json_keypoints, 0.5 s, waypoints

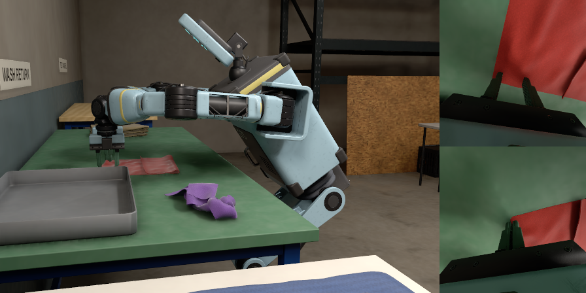R 630 -122 14, 1 0 -100, -100 0 -1, 2. L 625 108 18, -1 -1 -100, -100 0 1, 43. Base. Camera 581 1567 339, -22 -96 -17, -97 22 1
{"right": {"points": [628.6, -121.8, 133.6, 640.8, -121.7, 13.7, 618.5, -121.6, 13.5]}, "left": {"points": [625.4, 108.7, 137.7, 593.3, 107.9, 17.9, 655.9, 107.9, 17.5]}, "base": [0.0, 0.0, 0.000]}

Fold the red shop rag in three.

{"right": {"points": [628.9, -122.9, 129.6, 640.5, -122.8, 9.7, 618.2, -122.7, 9.6]}, "left": {"points": [624.8, 108.1, 127.8, 594.1, 107.6, 7.6, 656.6, 107.5, 7.9]}, "base": [-0.6, 0.0, 0.000]}
